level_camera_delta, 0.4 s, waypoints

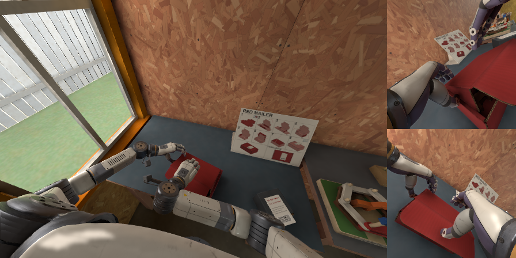R -30 591 282, 14 95 29, 41 -32 85, 77, tips 15 1 124, 21 93 125, 4 93 125, -13 94 122, -28 95 107. L -79 652 401, 55 84 -5, -77 47 -43, 50, tips 15 -15 122, 21 -80 126, 4 -81 125, -13 -81 122, -27 -83 109. Camera 749, 0 72 70, 100 0 0

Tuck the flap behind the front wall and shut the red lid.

R495548492499500500502t500499500i500501500m500500500r500500500l500500500 L499507500500500500513t494513499i500499500m500500500r500500500l500501500
